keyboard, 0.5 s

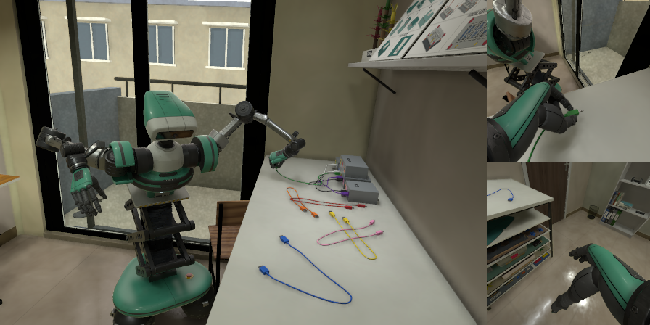R -479 496 1057, 45 88 11, 20 1 -98, 96, tips 15 -12 123, 21 106 124, 4 106 125, -13 107 122, -28 104 102. L 205 518 1677, 10 84 53, 98 0 -18, 2, tips 16 -34 124, 16 -57 126, 7 -44 67, -10 -42 60, -21 -40 54. Base. Camera 568, 2 29 96, 100 -5 0

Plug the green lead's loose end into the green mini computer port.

L> d48 r14 w40 e20 x2
